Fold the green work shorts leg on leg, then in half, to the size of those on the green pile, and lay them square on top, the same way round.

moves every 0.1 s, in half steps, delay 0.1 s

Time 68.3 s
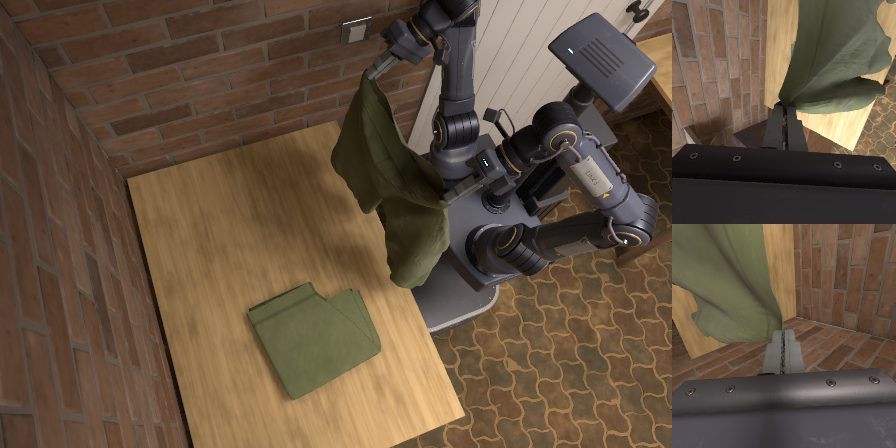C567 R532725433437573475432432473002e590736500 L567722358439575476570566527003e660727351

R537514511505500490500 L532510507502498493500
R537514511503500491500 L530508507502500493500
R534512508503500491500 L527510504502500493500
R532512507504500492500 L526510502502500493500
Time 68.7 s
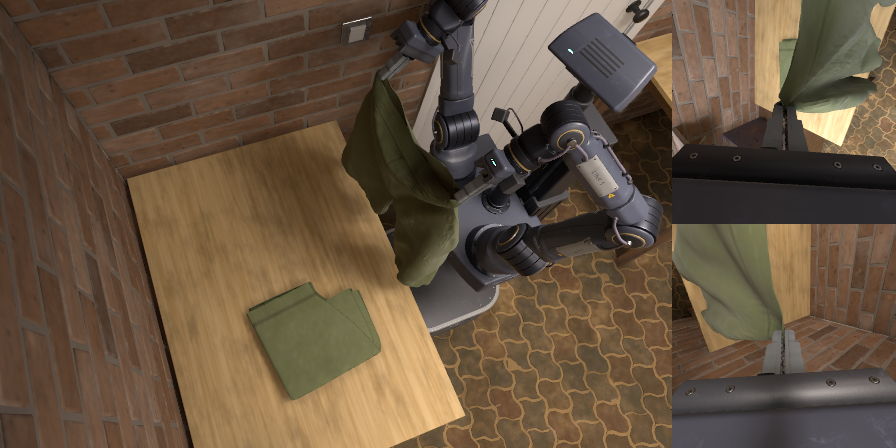C567 R539728435442578477427438471002e589737502 L573724360443579478573562529003e663728351

R529510505502500493500 L524508503503500495500
R525508505503500495500 L520506502503500495500
R513504502 L511502503
hold
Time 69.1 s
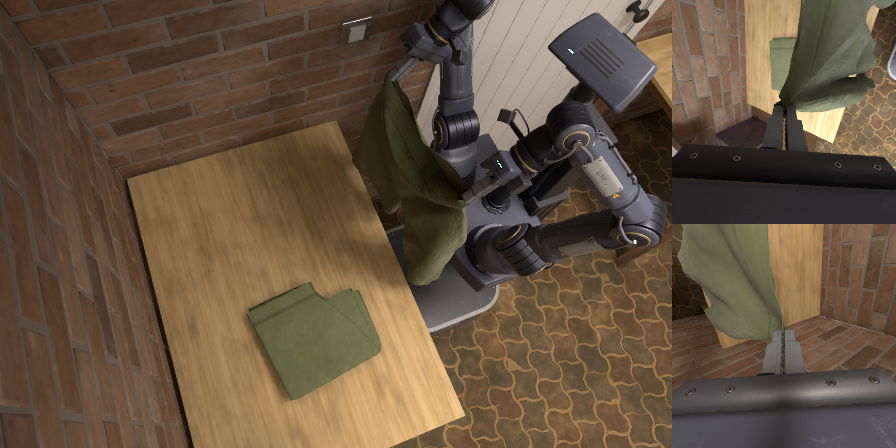C567 R544730436445580478425441470002e589738503 L577726360445581479575559530003e665728352

hold
hold
hold
hold
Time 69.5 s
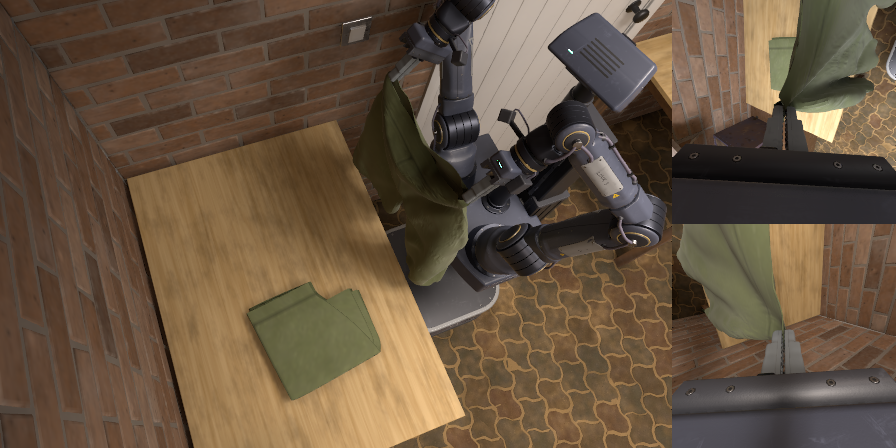C567 R544730436445580478425441470002e589738503 L577726360445581479575559530003e665728352

R502500499499500498500 L501500497
R501500497 L499500498
hold
hold
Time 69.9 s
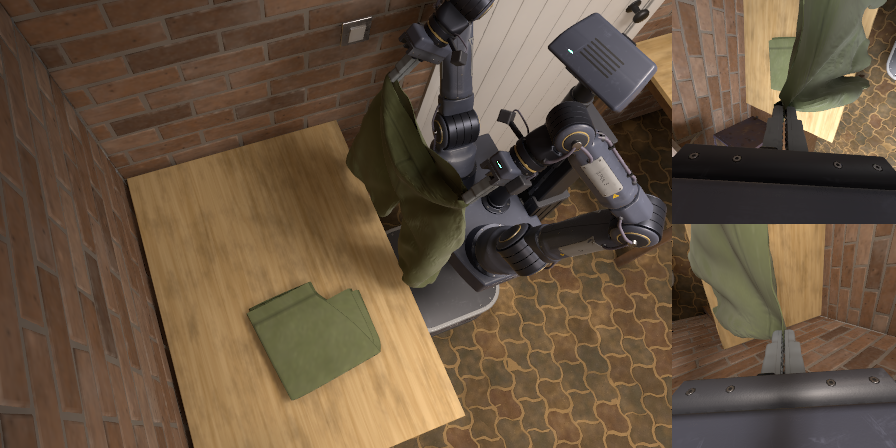C567 R544730436445581478425441470002e589738502 L577726360445581479575559530003e665728352

hold
hold
hold
hold
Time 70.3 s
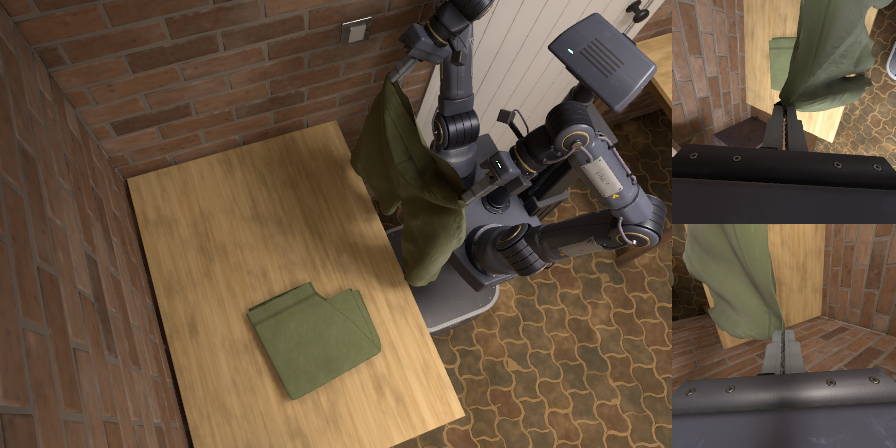C567 R544730436445581478425441470002e589738502 L577726360445581479575559530003e665728352

hold
hold
hold
hold
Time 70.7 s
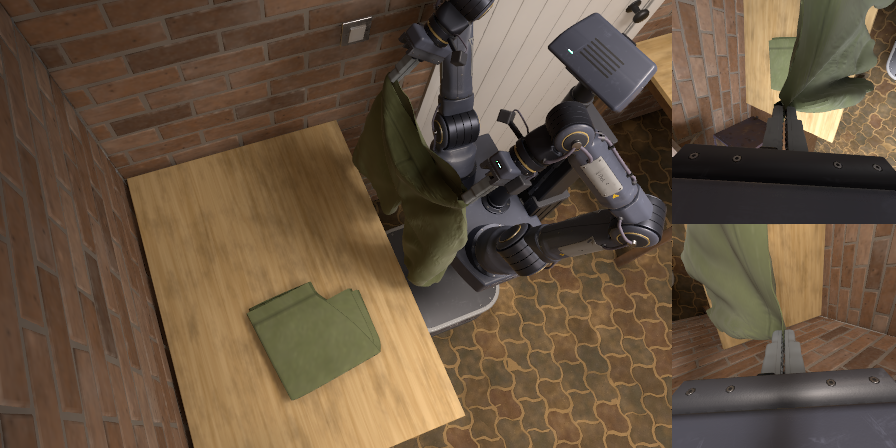C567 R544730436445581478425441470002e589738502 L577726360445581479575559530003e665728352

hold
hold
hold
hold
